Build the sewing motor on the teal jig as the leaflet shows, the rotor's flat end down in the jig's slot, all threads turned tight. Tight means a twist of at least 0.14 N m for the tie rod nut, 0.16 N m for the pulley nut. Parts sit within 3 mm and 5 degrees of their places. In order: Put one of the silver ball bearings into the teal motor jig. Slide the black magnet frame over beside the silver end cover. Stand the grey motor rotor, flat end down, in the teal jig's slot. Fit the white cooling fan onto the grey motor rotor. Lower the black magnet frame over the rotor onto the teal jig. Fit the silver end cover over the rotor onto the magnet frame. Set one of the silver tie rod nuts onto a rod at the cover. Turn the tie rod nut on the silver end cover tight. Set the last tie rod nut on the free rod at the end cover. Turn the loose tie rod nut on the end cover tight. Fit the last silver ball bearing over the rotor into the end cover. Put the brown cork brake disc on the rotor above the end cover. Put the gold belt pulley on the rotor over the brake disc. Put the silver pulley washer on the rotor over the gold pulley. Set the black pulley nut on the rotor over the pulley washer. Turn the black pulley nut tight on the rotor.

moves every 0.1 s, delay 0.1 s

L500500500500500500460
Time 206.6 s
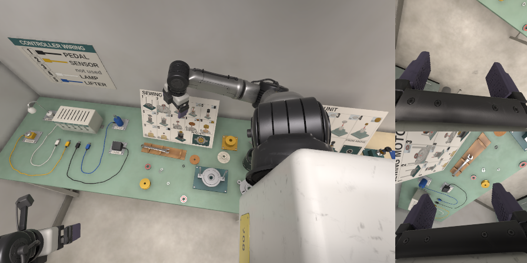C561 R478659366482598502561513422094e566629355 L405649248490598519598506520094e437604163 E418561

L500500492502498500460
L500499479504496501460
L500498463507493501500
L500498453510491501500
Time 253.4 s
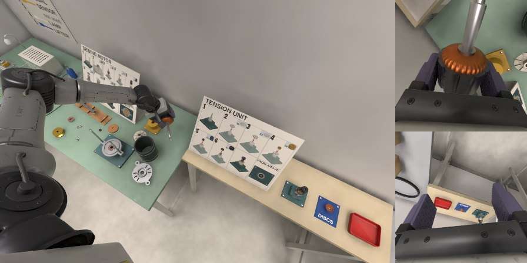C561 R619659174512598513401513498094e557630111 L461683370534594509410535475067e387593331 E545561

hold
hold
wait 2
L499496502
L499496503
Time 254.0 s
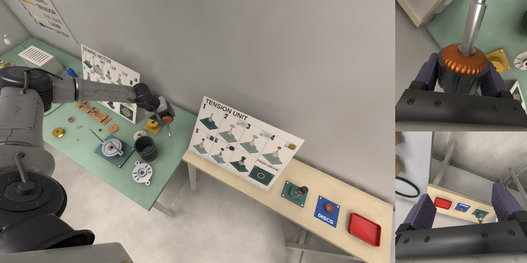C561 R619659174512598513401513498094e557630111 L461682370534594509410535475067e387593331 E545561

hold
hold
hold
B499503502
B497511506
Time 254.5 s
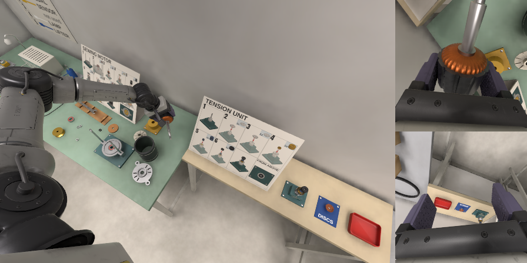C561 R619659174512598513401513498094e557630111 L461682370534593509410535475067e387593331 E545561

B494522512
B491534519
B489545524
L496494503 B487553529
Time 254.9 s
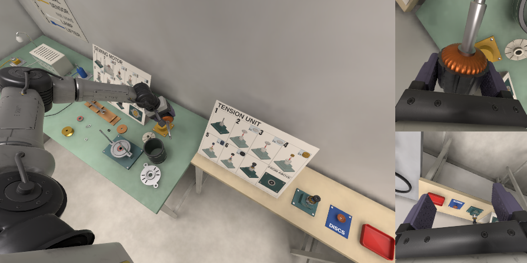C561 R617660173512598514401513497094e555630110 L457683368534594510410535474067e383594328 E545561

B487559532
B488563534
B489564534
B492563533
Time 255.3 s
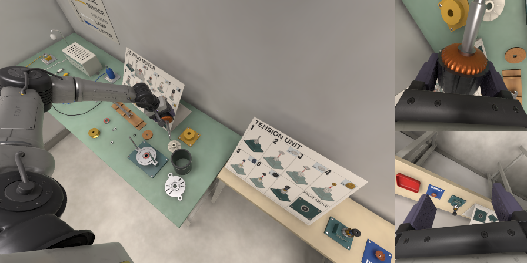C562 R613659180512598514401513496094e552629116 L452682373534594510410535474067e379592333 E545561

B494559531
B495553528
B497545525
B499535519
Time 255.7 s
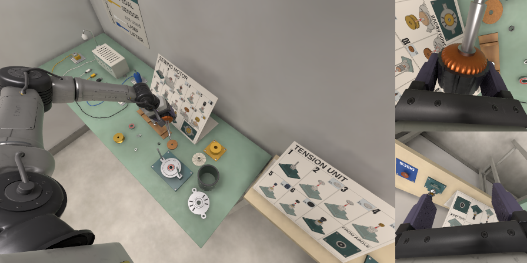C561 R620658178512598514401512496094e559629113 L457681371534594510410535473067e385592330 E545561

B499524513
B499512506
hold
hold
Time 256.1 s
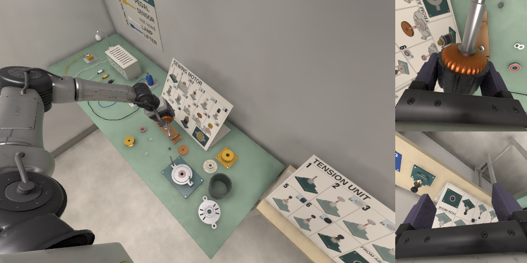C561 R623661170512598513401513499094e560631108 L467684369534594509409535476067e393594331 E545561

hold
hold
hold
L499495501500500499500
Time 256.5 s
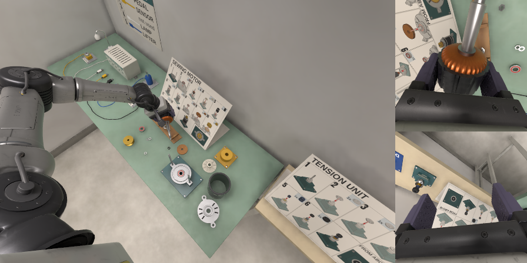C562 R621659174512598514401513497094e560630110 L460682368534594510410535474067e387593328 E545561

L500495501
hold
hold
L499495499499498500500
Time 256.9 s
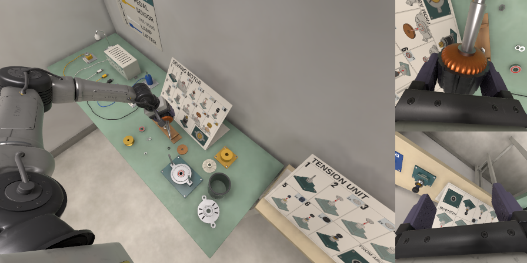C562 R621659174512598514401513497094e560630110 L461682368535593510410536474067e387593328 E545561

L499494496497496500500
L499494492494494499500
L500493489493491498500
L500492486491489498500
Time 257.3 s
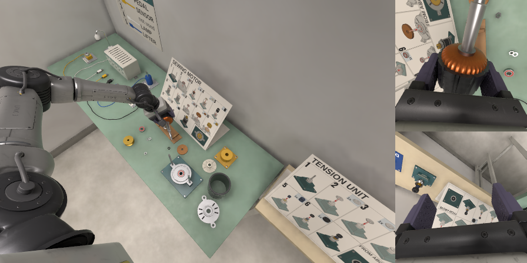C562 R621659174512598514401513497094e560630110 L461682365535594506414534463067e386592328 E545561

L501491484489487498500
L501491483489487497500
L500491482489487496500
L500491482489486496500
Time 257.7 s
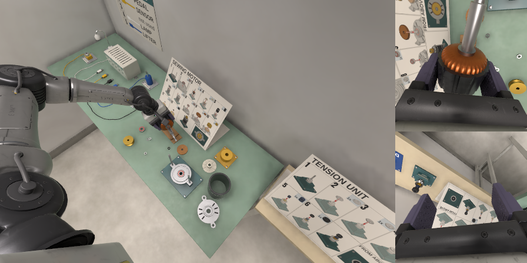C562 R621659174512598514401513497094e560630110 L461680357538592498424530442067e384590327 E545561

L501491483489486495500
L502491483489487494500
L500491483490487494500
L501491482490487493500
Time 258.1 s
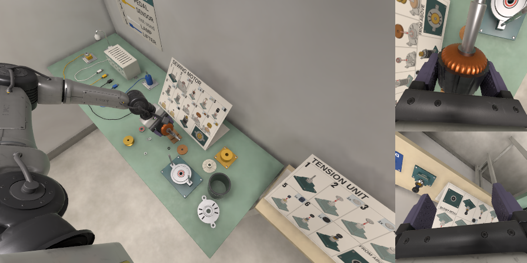C562 R621659174512598514401513497094e560630110 L462678348547588492441524423067e381587325 E545561

L501491482490486492500
L501491483491486492500
L501491482491487491500
L501491482492488490500
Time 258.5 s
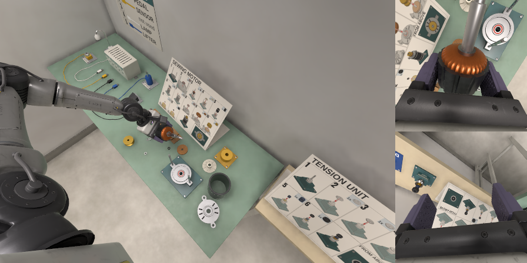C562 R621659174512598514401513497094e560630110 L463676340559580491461519410067e378584323 E545561

L501491482492488490500
L501491484493488491500
L502491486494489491500
L502492488496491492500
